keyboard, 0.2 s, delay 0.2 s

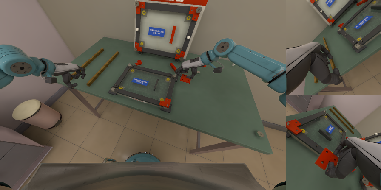R 245 413 418, 0 100 0, -92 0 40, 15, tips 16 26 107, 18 66 108, 6 45 62. L -321 363 332, 0 100 1, -31 1 -95, 22, tips 17 -22 106, 17 -73 108, 6 -44 74. Base. Head 0 55. Camera 501, 0 82 57, 100 0 0

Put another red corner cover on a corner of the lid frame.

R> x15 B 3 42 6.5
